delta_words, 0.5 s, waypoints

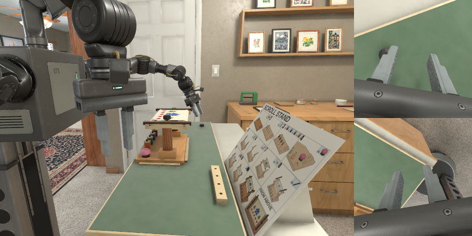R -111 135 335, 0 100 0, -77 0 -63, 31. L 137 276 1209, 41 90 -15, -58 13 -80, 46. Base. Camera 399, 0 24 97, 100 1 0

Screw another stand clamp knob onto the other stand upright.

R right 0 L right 25 down 58 away 59 tipnear 9 ccw 15 tipright 1 B500500500
